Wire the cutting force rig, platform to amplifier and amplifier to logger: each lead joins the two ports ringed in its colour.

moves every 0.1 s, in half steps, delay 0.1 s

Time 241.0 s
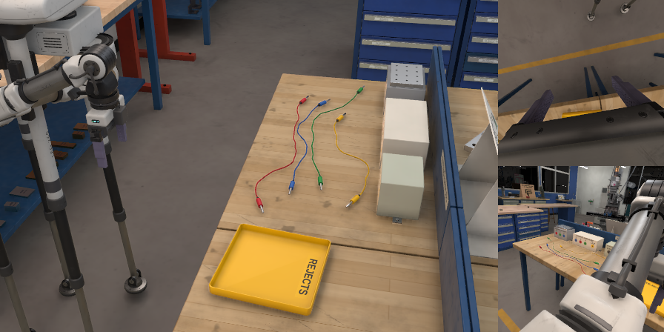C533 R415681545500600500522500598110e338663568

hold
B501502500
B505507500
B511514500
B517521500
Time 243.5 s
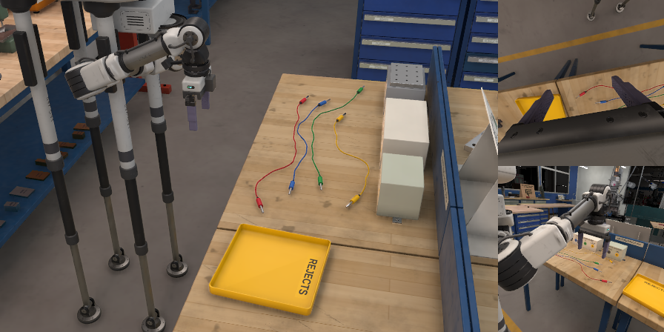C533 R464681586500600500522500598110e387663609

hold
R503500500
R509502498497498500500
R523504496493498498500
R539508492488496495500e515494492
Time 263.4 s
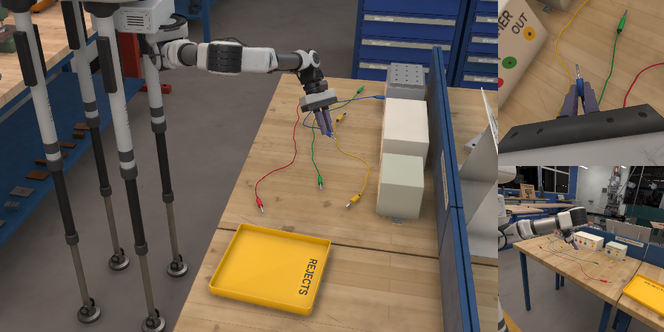C533 R561727645530582451415499447012e482650614

R561498580501432499500
R564500580501434499500
R564502577501436499500
R569504564500450500500
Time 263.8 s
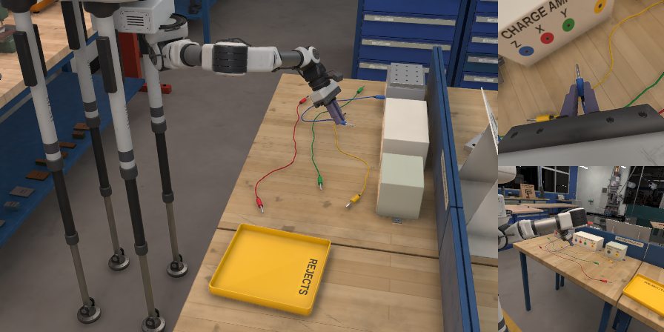C533 R574726662550582472451500413012e486652616

R571506549500468500500
R558510526503484500500
R538510506
R517504495
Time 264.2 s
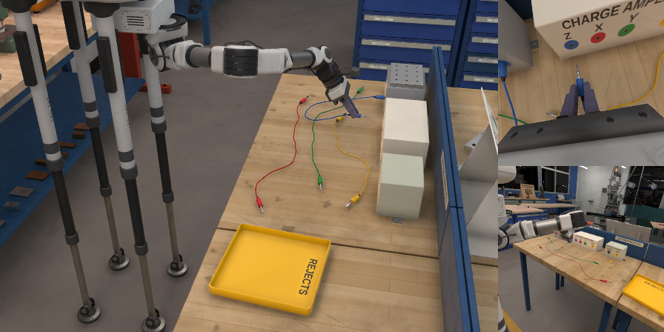C533 R588728673555582486476500403012e493656620

R504500499
hold
hold
R512500495
R523500493
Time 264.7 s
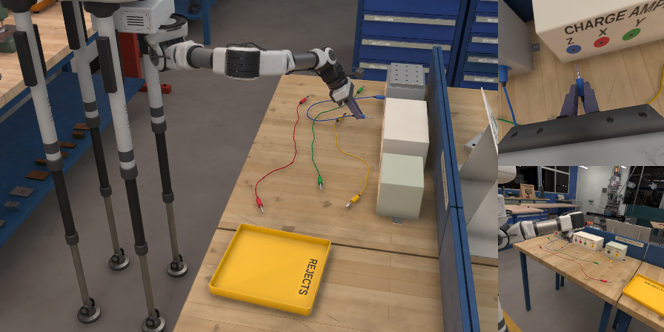C533 R590728672556582487476501403012e494657621

R527500494
R524500494499500499500e508496509
R522500494
R520500495
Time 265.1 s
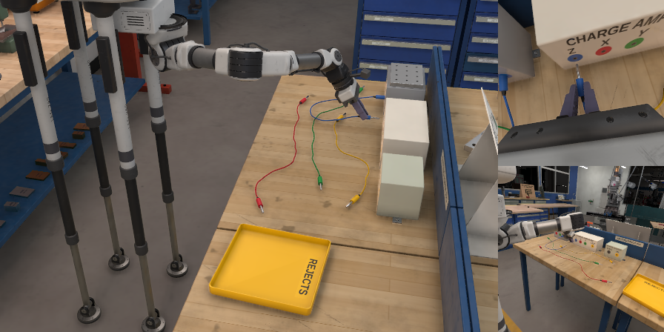C533 R595728671556582487476501403012e496658623

R517500495
R517500495
R522500494
R526500493
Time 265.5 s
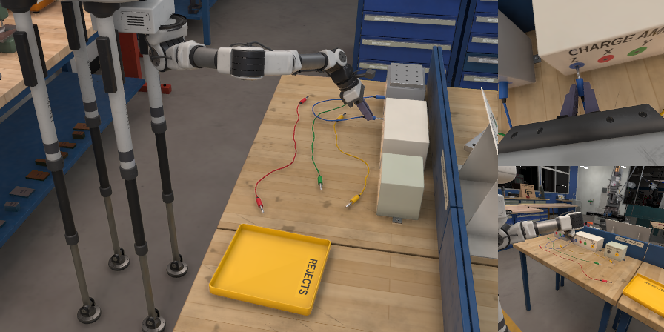C533 R599728670556582487476500403012e498658624

R526500493
R530500492
R530500492
R533500489
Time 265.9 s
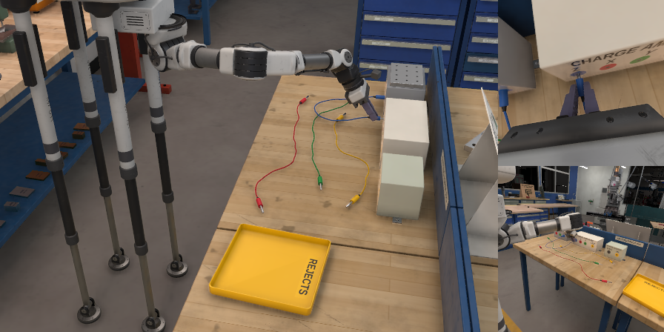C533 R603728669555583486476500403012e500659626

R529500490
hold
hold
R512498495
R506498497
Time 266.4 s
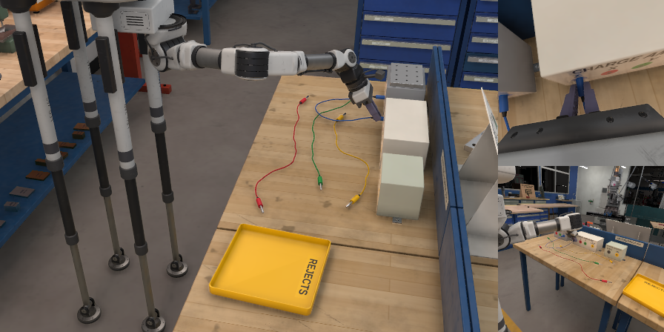C533 R605728669554583487476500403012e501660627

R501498499
R497498500
R496498498
hold
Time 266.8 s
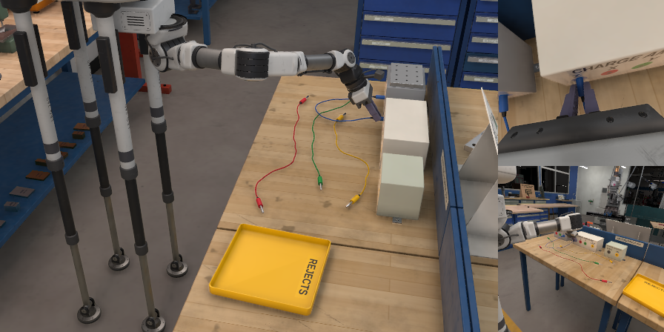C533 R605728669556582486476500403012e500660627

hold
R500498500
hold
hold
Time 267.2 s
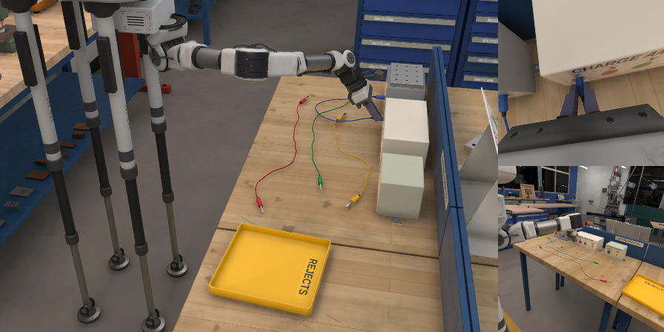C533 R605728669556582487476500403012e500660626

hold
R497498500500500500524
hold
hold
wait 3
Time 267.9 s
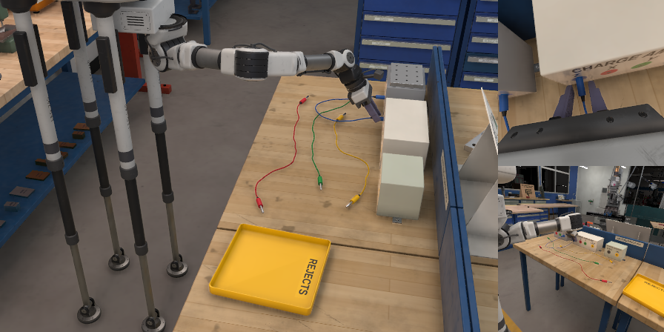C533 R605728669556582487476500403035e500660626

R499496501
R491482502
R482466513500498500500
R475448538500492500500
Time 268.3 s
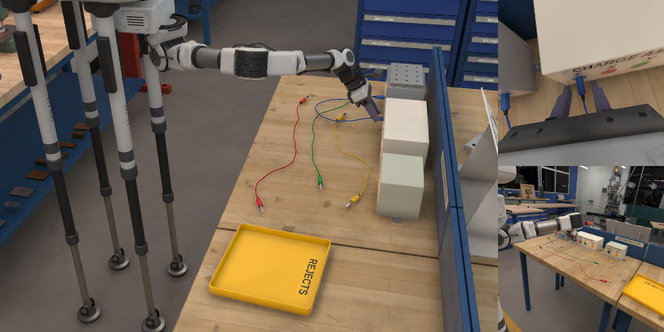C533 R604727669556582486476500403036e500659626

R479446570500478500500
R493470603500454500500
R506496626501434501500
R513506634501426501500
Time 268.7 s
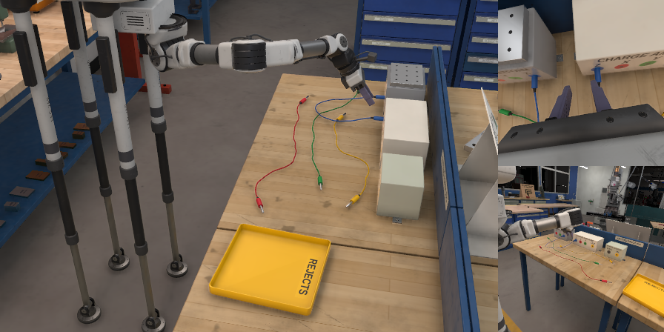C533 R600717683558582496493500400036e499654627

R513506634500424500500
R510508634500424500500
R509514632500424500500
R506522629500426500500
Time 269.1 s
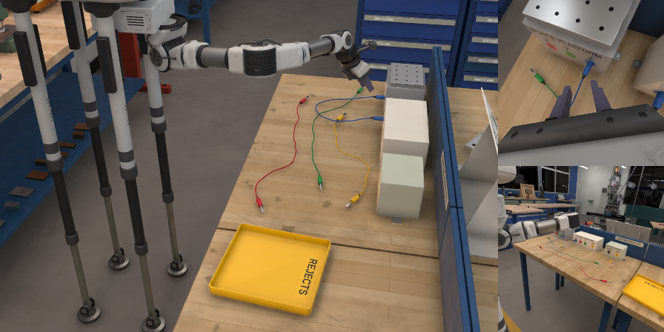C533 R603719711550582527546500411036e507662635

R502530619501432499500
R502534601501448499500
R502532577500468497500
R500524551499486499500
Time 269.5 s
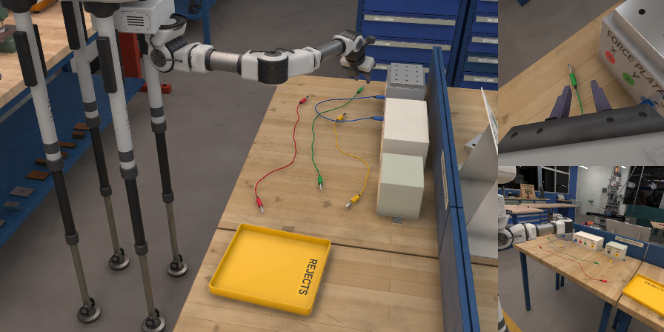C533 R604725736533582547582501442036e516674649

R499514528
hold
hold
hold
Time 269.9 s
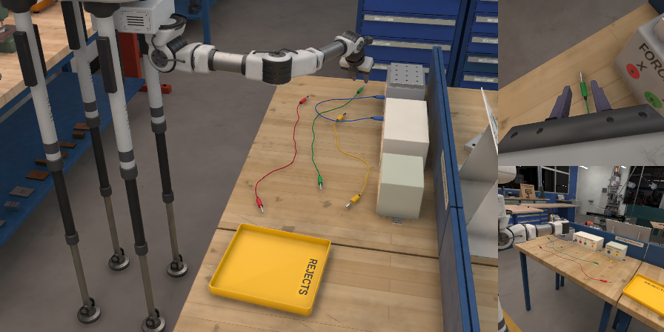C533 R603728744530582548585500447036e519676655

hold
R500500500
R500502500
R500512500
R500528500
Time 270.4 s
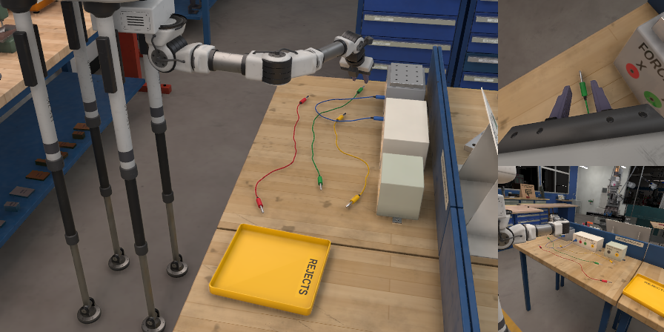C533 R603728743530582548585500447036e519676655

R501540499
R501544499
R500538500
R500526500
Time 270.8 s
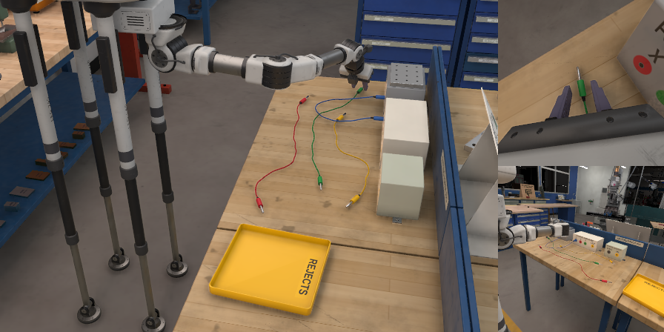C533 R604737743530582548585500447036e519680655

R500512500
R500504500
hold
R500500500500500500464
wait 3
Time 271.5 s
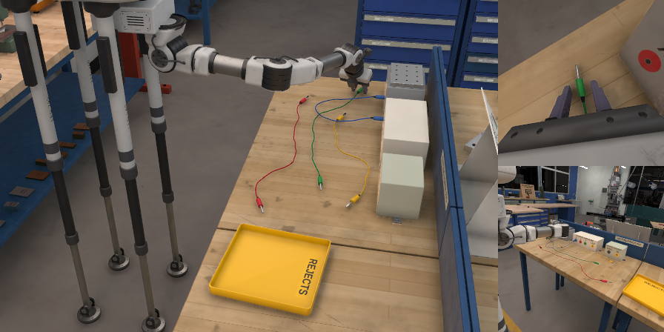C533 R604739743530582548585500447036e519682656

hold
hold
hold
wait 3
R499486499
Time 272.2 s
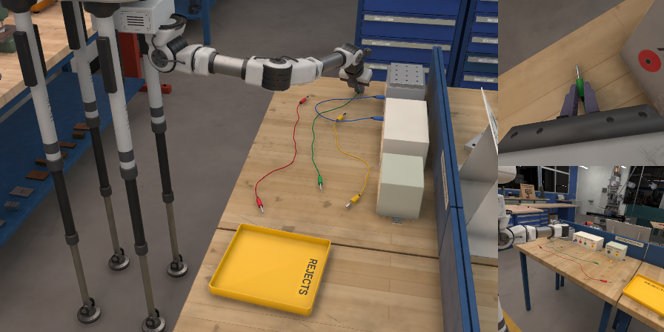C533 R604739743530582548585500447012e519682656

R500470497500504500500
R500460492500520500500
R499462487500538500500
R495466483500554500500
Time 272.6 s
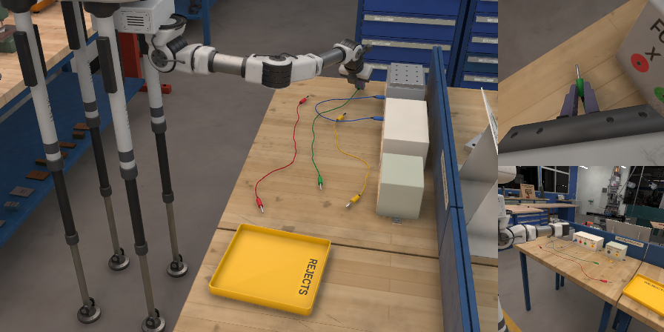C533 R604734742533582547582500442012e518678654

R494472478500560500500
R492480473500564500500
R489486470500564500500
R487490468500564500500
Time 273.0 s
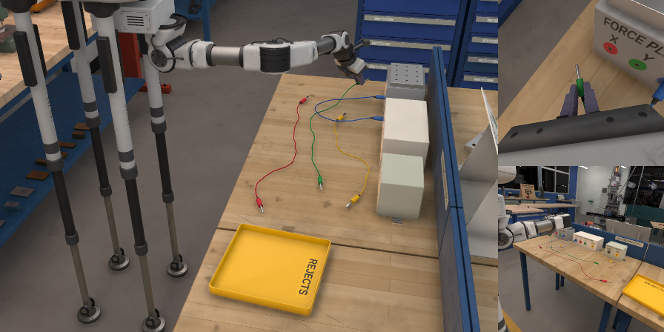C533 R602728738549582529551500414012e517665652

R489494467500566500500
R490500466500566500500
R493502466500562500500
R505504466500552500500
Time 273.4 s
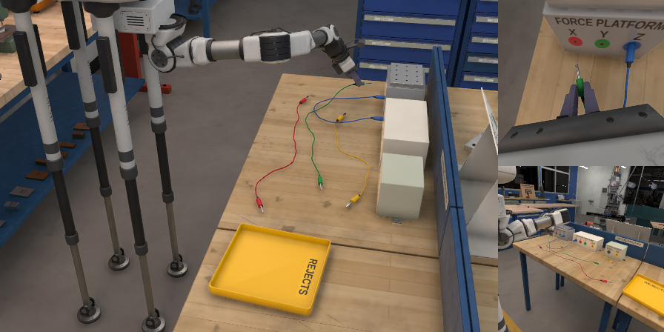C533 R600727731557582504507500400012e518659656

R514506471500542500500
R521508478500524500500
R522508488
R516504494
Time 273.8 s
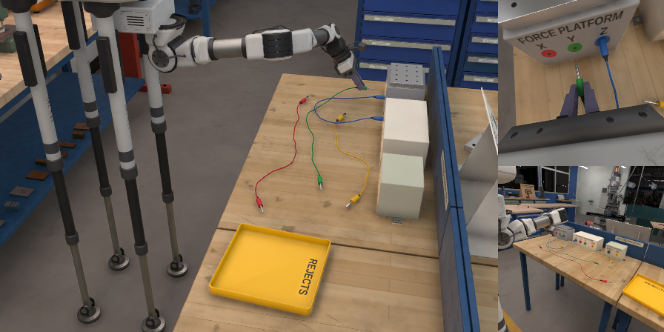C533 R602728725556582487477500403012e519660661

R507502499500500500500
hold
R499500501
R500498500
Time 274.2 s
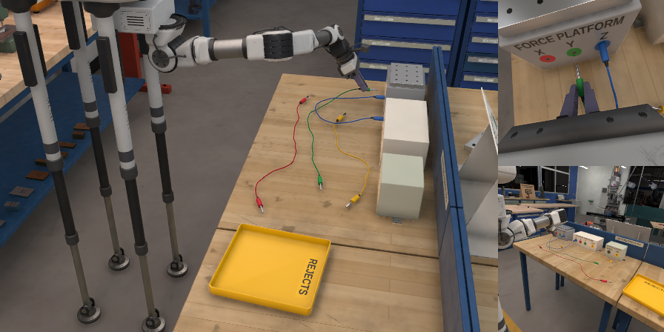C533 R604729724556582486476500403012e520661661

R509498498
R519500497
R523502496
R521500497
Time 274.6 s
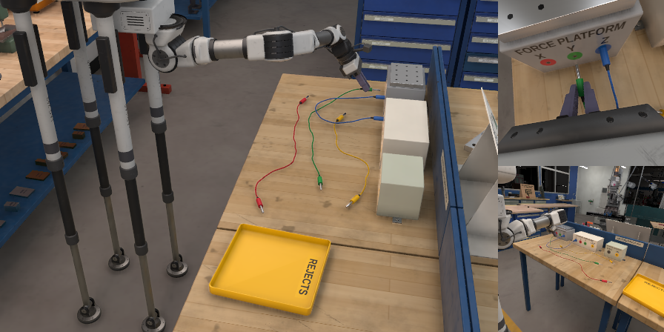C533 R607728724556582486476500403012e520661662

R519498497
R517498495
R517500495
R520500495
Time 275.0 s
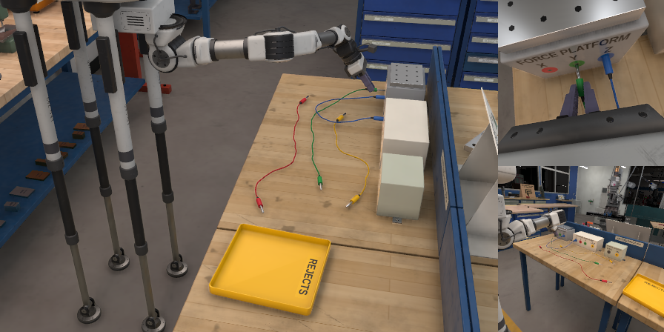C533 R611728723556582486476500403012e521662664

R520500495
R523500496
R527500494
R530500494
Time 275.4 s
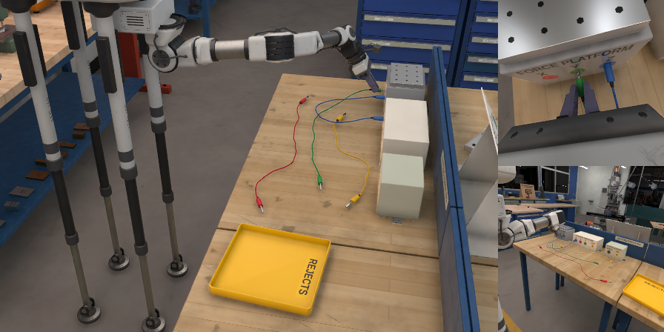C533 R615728722555582486476500403012e521664666

R530500492
R533500492
R527500494
R520500495
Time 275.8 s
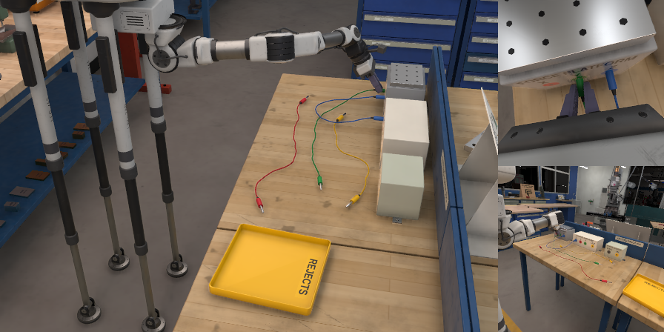C533 R618728721554583486476500403012e522665668

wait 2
R511500498
R507500499
R501500501
R496500501
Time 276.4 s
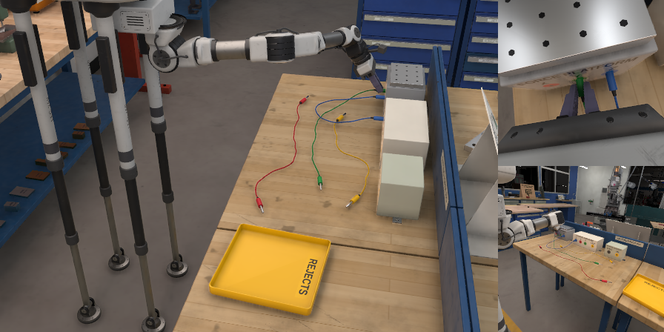C533 R618728721554583486476500403012e522665668

hold
hold
R496500501501500501524
hold
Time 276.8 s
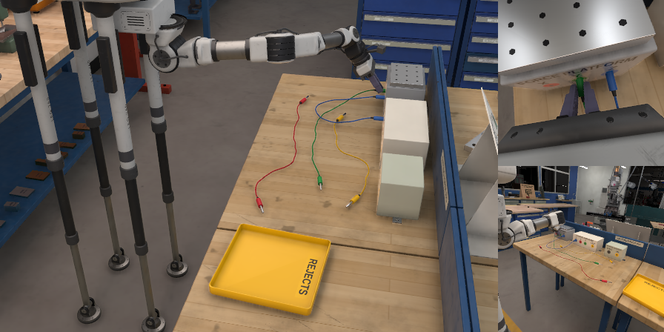C533 R618728721556582486476500403012e522664667

hold
hold
hold
hold
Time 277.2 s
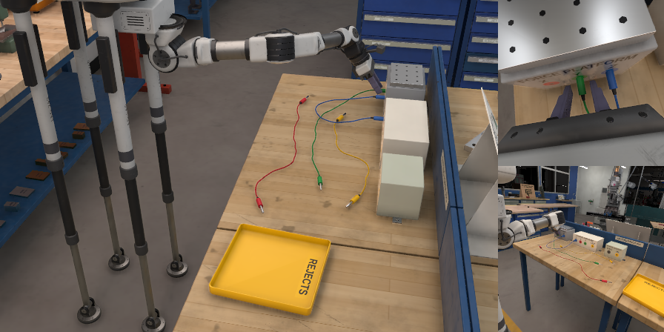C533 R617728721556582487476501403036e522664666

R500498500
R494488503
R484472503
R462454505500494500500
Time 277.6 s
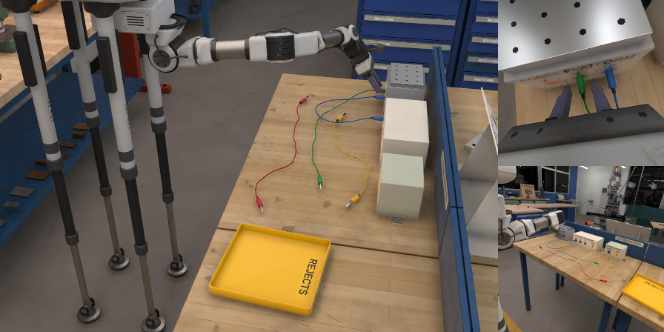C533 R616727722556582487476501403036e521664666

R436446507500484500500
R409460507500462500500
R389486503499442501500
R381502502499430501500
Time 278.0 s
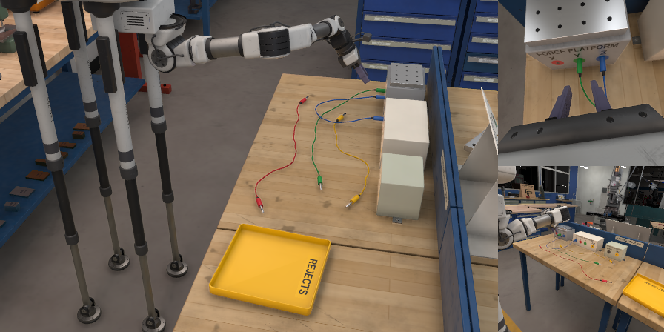C533 R601718723557582497495500400036e517656655

R379506504500426500500
R379510504501424501500e434498403
R379514504501424501500
R381520505501426501500
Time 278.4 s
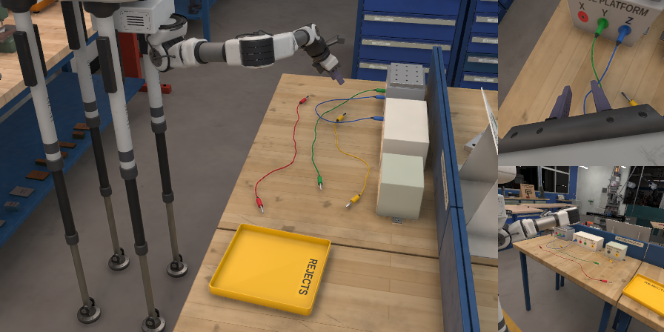C533 R576719723551582526546499411036e504653633

R385528504501430501500
R401532503501444501500
R416534503501460501500
R440528503501478501500
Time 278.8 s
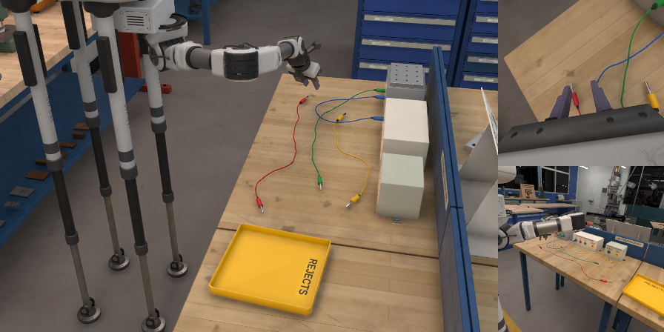C533 R554725724535582546580499440036e493657620

R464518502
R484510501
R497504500499498501500
R500500500
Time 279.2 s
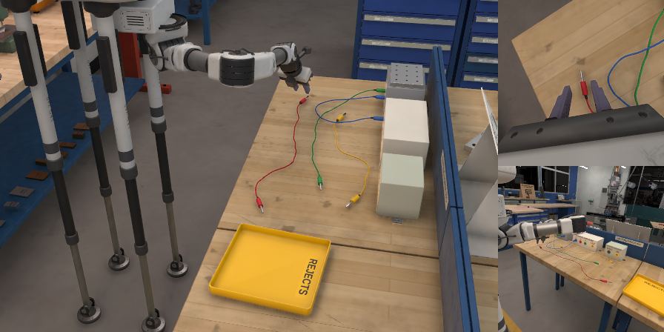C533 R547728724532582548584500445036e490660617

R500500500500500500500
hold
hold
R503516500
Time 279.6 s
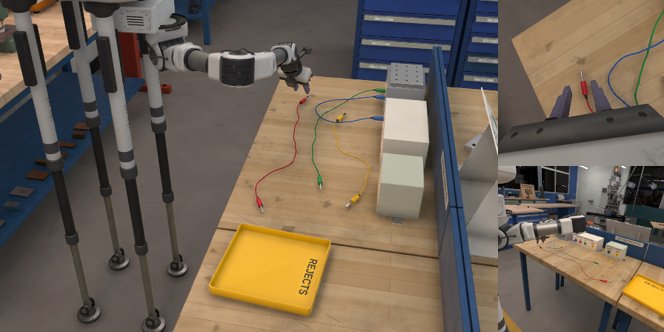C533 R547728724531582548584500445036e490660617

R504532502
R504542502
R503544500
R501536499
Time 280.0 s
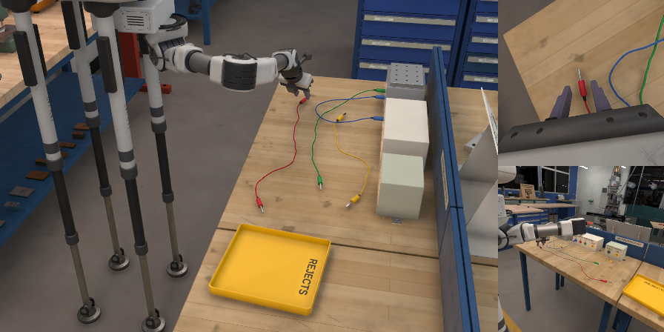C533 R548735724531582548584500445036e491663617

R500522500
R500510500
hold
R500500500
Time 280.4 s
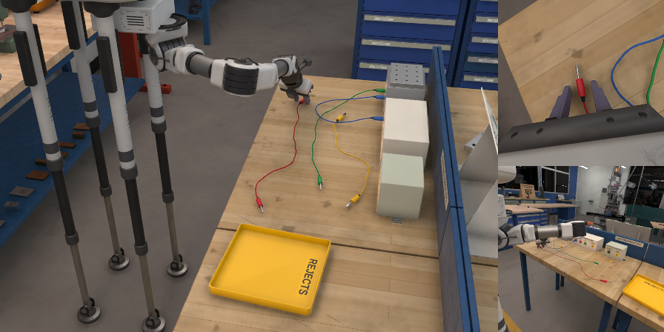C533 R548739724531582548584500445036e492667617

R500500500500500500464
hold
R500500500
hold
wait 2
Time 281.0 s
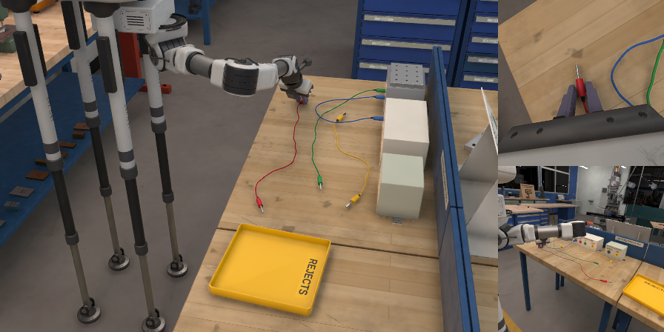C533 R548739724531582548584500445013e492667617

hold
hold
R503484500
R510464502500502500500
R525438507500516500500e508456515
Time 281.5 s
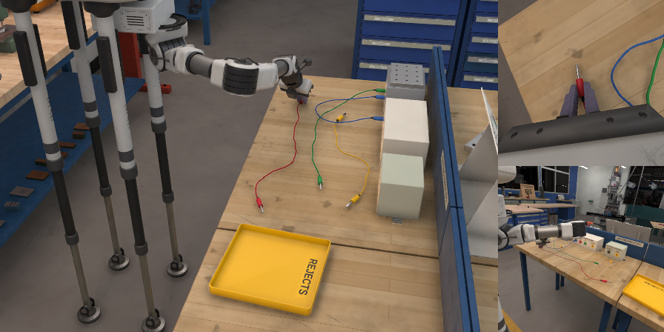C533 R548738724531582548584500445013e492666617

R545422514500532500500
R570430521499550499500
R588450526499562499500
R600474531499568499500
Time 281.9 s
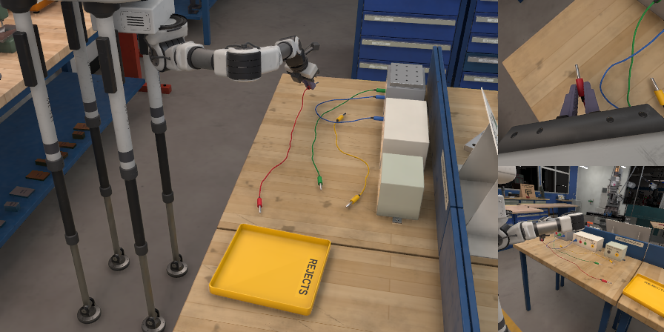C533 R557724726541582540570500429013e496657623

R605490532500568500500
R605498532500568497500
R605500530499568499500
R603506528499568499500
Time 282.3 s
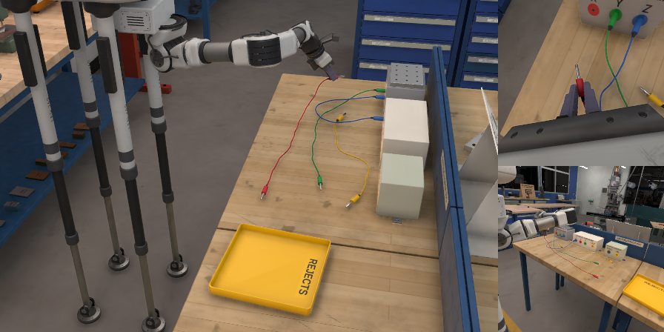C533 R578720733555582516528500404013e511656643

R601512525499566499500
R591526515499552499500
R579534507499534499500
R555536499499516499500
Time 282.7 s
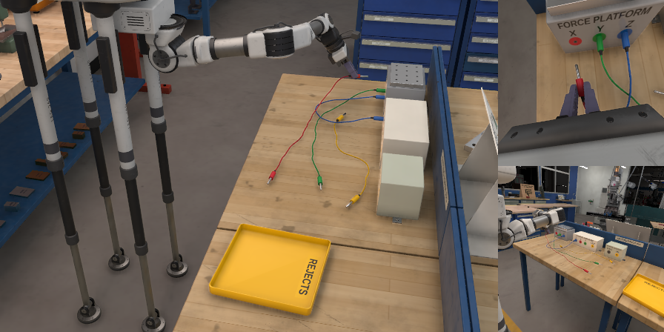C533 R599723738556582490483500401013e521660667

R533528495
R514516495500500500500
hold
R500502500
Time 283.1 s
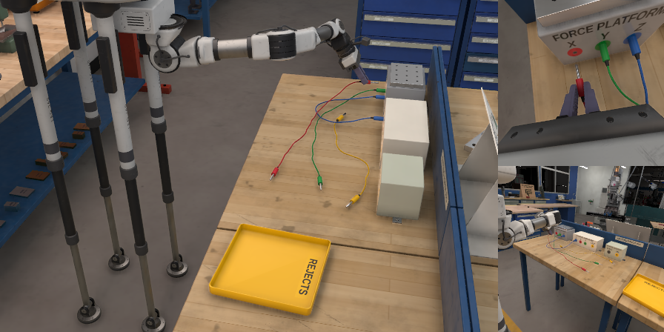C533 R607728738556582486476500403013e523665674

hold
hold
hold
R509500495
R517500492
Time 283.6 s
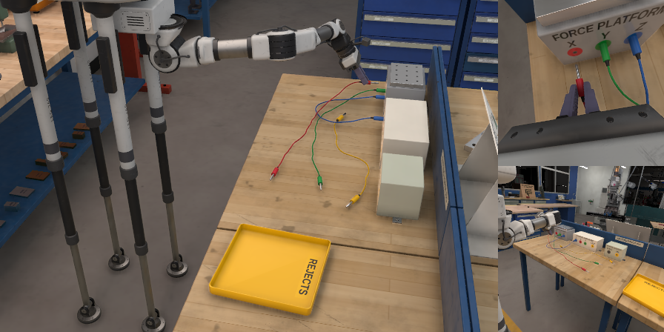C533 R608728738556582486476500403013e523665674

R523500493
R522500494
R519500494500500497500
R516500497
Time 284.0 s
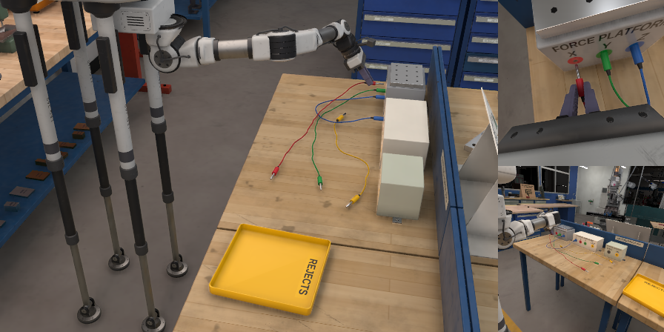C533 R612728736555582486476500403013e523666675

R516500497
R519500497
R522500494
R523500493
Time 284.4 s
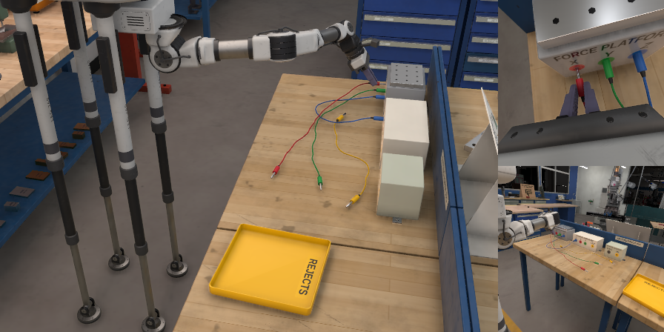C533 R616729735556582486476500403013e524667677

R526498493
R530498492
R530500492
R533500489
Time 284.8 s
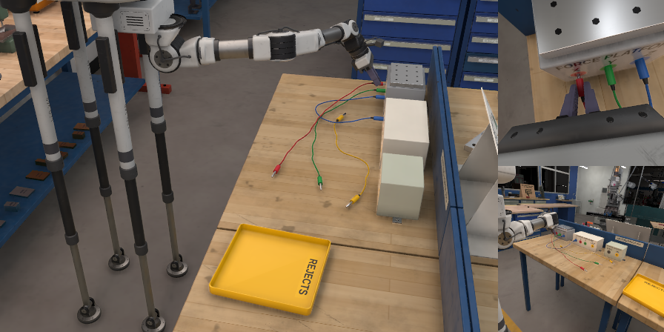C533 R619728735554583486476500403013e524669680

R527500492
hold
R516500494
hold
R516500494
R512500495
R506500497
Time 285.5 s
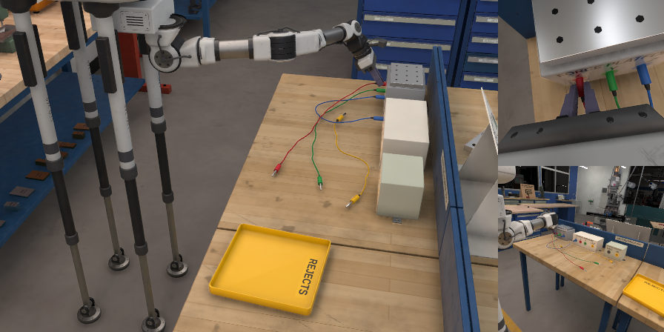C533 R621728734555583486476500403013e524669681

R500500497
R496500498
hold
R496498498
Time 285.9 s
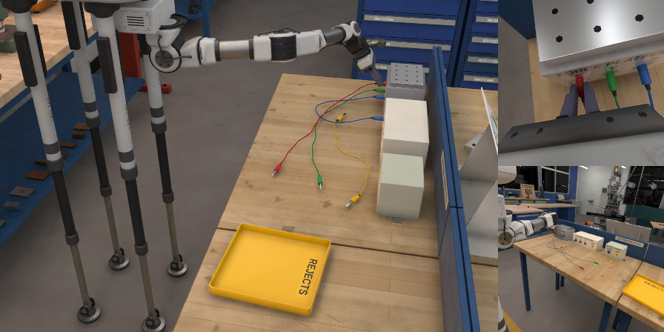C533 R621729734556582487477500403013e524669680

hold
hold
R500498500500500500500
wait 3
R499500499500500500523
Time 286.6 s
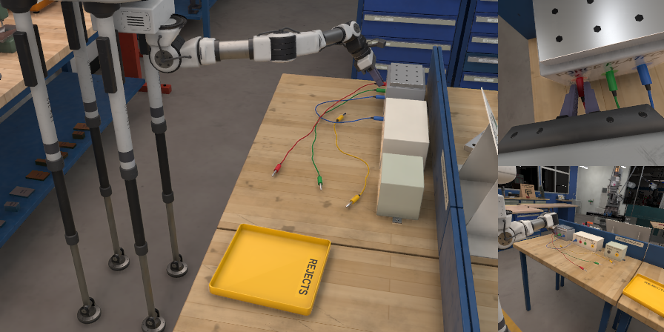C533 R621729734556582487477500403013e524669680

hold
hold
hold
hold
hold
